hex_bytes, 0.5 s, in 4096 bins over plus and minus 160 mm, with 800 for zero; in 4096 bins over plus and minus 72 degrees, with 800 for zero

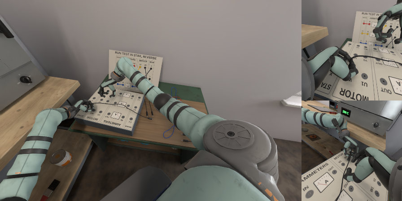R -206 439 391, 2 88 -47, -100 0 -6, 12, tips 14 22 90, 14 57 92, 5 37 63. L -293 504 366, 70 66 29, 39 -1 -92, 0, tips 16 -32 89, 17 -41 89, 6 -37 55. Base. Head -36 41. Camera 613, 7 75 66, 100 -9 0

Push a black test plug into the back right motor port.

7FD7FC800800800800D9F8008008008008008008008008007D47EB7FF800800800FF280A7E77F280480D7F58007F37F1800800800800800
